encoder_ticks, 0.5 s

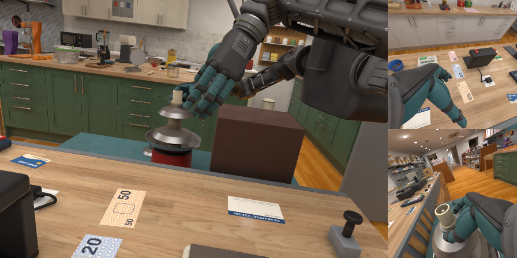R joints 32 49 -44 127 15 -64 115, 559 -125 296, 44 65 -62, 83 -56 0, 30, tips 15 15 124, 15 76 125, 6 45 63, -10 42 56. L joints 102 70 -86 114 -110 91 -45, 561 343 435, 46 -40 -80, -20 -92 34, 96, tips 15 12 123, 21 -106 124, 4 -106 125, -13 -107 122. Torso joints 373. Base. Camera 630 836 523, -14 -94 -32, -99 11 12
2410,2602,1545,3488,2217,1319,3355,30,15,15,124,15,76,125,6,45,63,-10,42,56,3209,2849,1072,3344,792,3079,1535,96,15,12,123,21,-106,124,4,-106,125,-13,-107,122,373,0,0,2048

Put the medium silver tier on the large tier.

2386,2604,1526,3469,2178,1354,3375,15,17,36,120,17,56,120,6,45,63,-10,42,57,3210,2848,1072,3343,792,3079,1535,96,15,12,123,21,-106,124,4,-106,125,-13,-107,122,373,0,0,2048
